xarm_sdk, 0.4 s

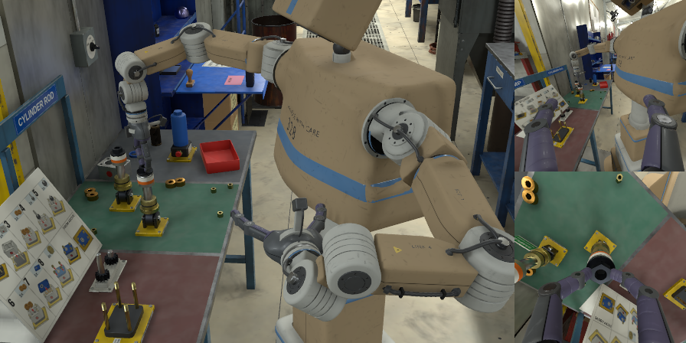R 348 -561 224, -1 0 -100, -10 100 0, 23, tips 0 -19 145, 0 20 146. L 280 256 485, -22 -97 -7, -97 23 -6, 126, tips 0 75 146, 0 -74 147. Base. Camera 640 1047 1013, -34 -82 -46, -92 39 -3
right.set_servo_cartesian([348.4, -561.4, 223.8, 179.8, -0.6, -174.5])
right.set_gripper_position(154)
right.move_thumb(0.0, -19.1, 145.1)
right.move_index(0.0, 20.3, 145.6)
left.set_servo_cartesian([280.1, 256.0, 484.8, -141.4, -84.9, -141.6])
left.set_gripper_position(850)
left.move_thumb(0.0, 74.6, 146.0)
left.move_index(0.0, -74.1, 146.5)
base.move(0.0, 0.0, 0.0)

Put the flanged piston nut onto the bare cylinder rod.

right.set_servo_cartesian([350.6, -559.2, 223.5, 180.2, -0.3, -226.8])
right.set_gripper_position(55)
right.move_thumb(0.0, 11.2, 129.2)
right.move_index(0.0, -23.6, 118.7)
left.set_servo_cartesian([280.4, 256.6, 484.6, -141.7, -84.8, -141.3])
base.move(0.0, 0.2, 0.0)
